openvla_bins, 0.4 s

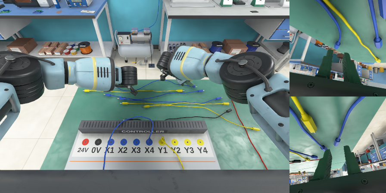R 247 -78 668, 72 35 59, -14 -77 63, 26. L -163 -79 665, -48 0 88, -75 51 -41, 21. Base. Head 0 51. Camera 1362, 0 -63 -78

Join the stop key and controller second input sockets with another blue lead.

137 132 137 128 128 128 61 122 128 143 128 128 131 49 128 128 128 128 128
